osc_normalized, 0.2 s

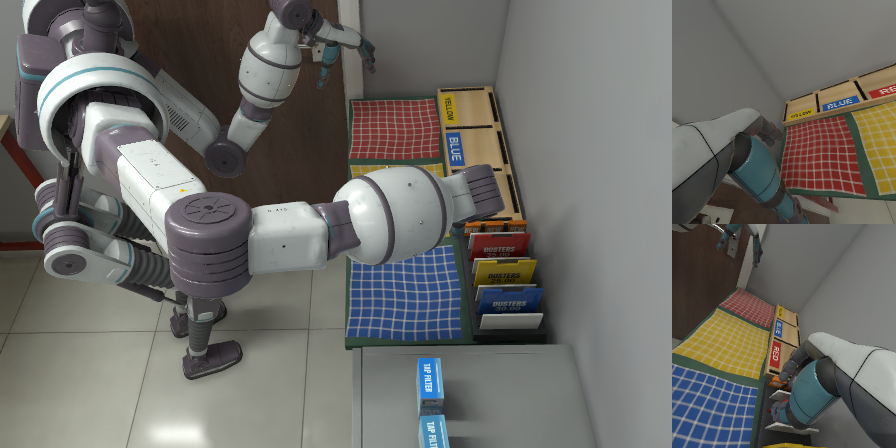R 666 -577 182, 0 0 -100, 65 76 0, 36, tips 21 30 153, 30 87 155, 6 86 154. L 654 -28 202, 0 0 -100, -100 0 0, 119, tips 21 14 152, 30 -130 154, 6 -130 154. Base. Camera 192 -1179 1125, 20 59 -78, 91 -41 -8

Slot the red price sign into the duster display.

[0.022, -0.015, -0.004, 0.001, 0.000, 0.015, 0.47, 0.000, 0.019, 0.000, 0.000, -0.022, 0.005, 0.000, -0.025, 0.000, 0.000, 0.000, 0.000, 0.000, 0.000, 0.000, -1.00, 0.000, 0.000, 0.000, 0.000, 0.000, 0.000, 0.000, 0.000, 0.000, 0.000, 0.000, 0.000]
